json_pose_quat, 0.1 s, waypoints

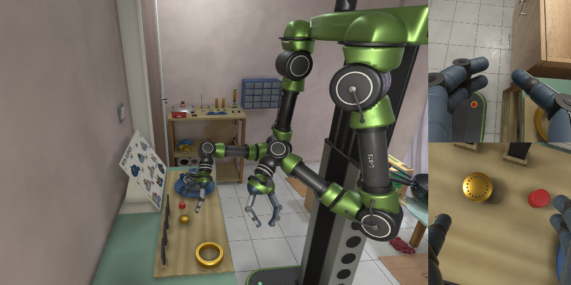R 522 -109 86, 44 12 -89, 35 -93 5, 115, tips 0 -66 147, 12 66 148, -12 66 148. L 292 219 231, 0 67 -74, 100 0 0, 26, tips 0 22 145, 12 -21 146, -12 -21 146. Base. Camera 519 831 784, -9 -91 -40, -99 10 0
{"right": {"position": [0.522, -0.109, 0.086], "rotation": [0.020, -0.955, -0.180, -0.236], "gripper": 0.115, "thumb": [0.000, -0.066, 0.147], "index": [0.012, 0.066, 0.148], "middle": [-0.012, 0.066, 0.148]}, "left": {"position": [0.292, 0.219, 0.231], "rotation": [0.252, -0.661, -0.659, -0.254], "gripper": 0.026, "thumb": [0.000, 0.022, 0.145], "index": [0.012, -0.021, 0.146], "middle": [-0.012, -0.021, 0.146]}, "base": [0.000, 0.000, 0.000]}

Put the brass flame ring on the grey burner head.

{"right": {"position": [0.505, -0.018, 0.078], "rotation": [0.030, -0.979, -0.153, -0.130], "gripper": 0.120, "thumb": [0.000, -0.070, 0.146], "index": [0.012, 0.069, 0.146], "middle": [-0.012, 0.069, 0.146]}, "left": {"rotation": [0.252, -0.660, -0.660, -0.256], "gripper": 0.025, "thumb": [0.000, 0.023, 0.145]}}
